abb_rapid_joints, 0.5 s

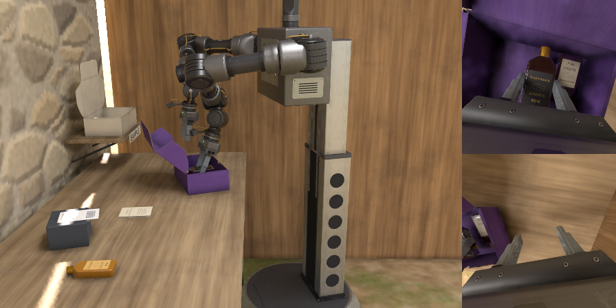R joints 93 41 -118 125 -64 -22 -16, 438 -266 131, 17 2 -99, 12 -99 0, 70. L joints 85 -16 -125 102 -71 -29 37, 413 -18 60, 37 4 -93, 11 -99 0, 56. Torso joints 820. Base. Camera 654 1681 617, -20 -94 -28, -98 22 -2
T_ROB_R: MoveAbsJ [93.3,40.5,-118.2,124.9,-63.9,-21.8,-16.4], vmax, fine, tool0;
T_ROB_R: g_MoveTo 69.8;
T_ROB_L: MoveAbsJ [84.9,-16.3,-125.4,101.9,-70.8,-29.5,37.3], vmax, fine, tool0;
T_ROB_L: g_MoveTo 55.6;
Set_torso [820.5];
Set_base [0.0,0.0,0.0];

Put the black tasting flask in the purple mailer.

T_ROB_R: MoveAbsJ [93.3,40.4,-118.2,124.8,-63.9,-21.7,-16.4], vmax, fine, tool0;
T_ROB_L: MoveAbsJ [79.5,-15.4,-126.7,97.1,-69.3,-33.1,32.7], vmax, fine, tool0;
T_ROB_L: g_MoveTo 70.6;
